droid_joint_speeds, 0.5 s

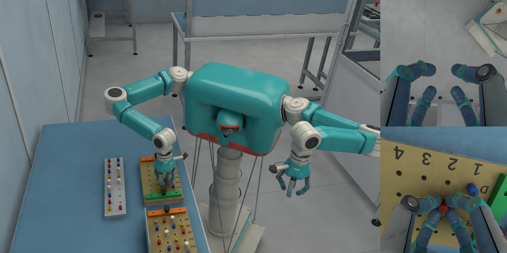R joints 81 46 -79 111 86 -81 76, 405 -133 47, -1 1 -100, 100 9 0, 12, tips 0 -13 123, 13 0 124, 0 12 124, -13 0 124. L joints 78 81 -51 108 -75 105 -42, 418 353 243, 1 0 -100, 0 -100 0, 32, tips 0 22 123, 22 0 123, 0 -23 124, -23 0 123. Torso joints 405. Base. Camera 1323 415 1045, -74 -36 -56, -46 89 4

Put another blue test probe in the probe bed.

[0.05, 0.18, 0.10, -0.19, 0.17, -0.09, -0.36, 0.83, 0.000, -0.005, 0.000, 0.007, 0.000, 0.000, 0.000, 0.008, 0.000, -0.007, 0.000, 0.000, 0.00, 0.00, 0.00, 0.00, 0.00, 0.00, 0.00, 0.75, 0.000, 0.000, 0.000, 0.000, 0.000, 0.000, 0.000, 0.000, 0.000, 0.000, 0.000, 0.000, 0.000, 0.000, 0.000, 0.000]
